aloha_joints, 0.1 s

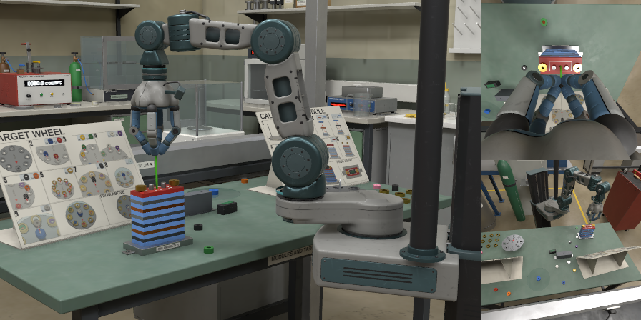R joints -20 19 5 89 -1 85 -13, 563 68 1101, 0 0 -100, 97 26 0, 6, tips 0 -12 157, 13 0 157, 0 13 157, -12 0 157. Torso joints 581. Base. Camera -112 1550 1342, 30 -94 -16, -95 -30 1
[-0.355, 0.329, 0.094, 1.561, -0.015, 1.490, -0.224, 0.04, 0.000, -0.012, 0.157, 0.013, 0.000, 0.157, 0.000, 0.013, 0.157, -0.012, 0.000, 0.157, 0.581, 0.000, 0.000, 0.000]

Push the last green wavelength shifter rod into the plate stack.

[-0.374, 0.357, 0.094, 1.674, -0.010, 1.374, -0.237, 0.00, 0.000, -0.002, 0.152, -0.005, 0.000, 0.147, 0.000, -0.005, 0.147, 0.006, 0.000, 0.147, 0.581, 0.000, 0.000, 0.000]
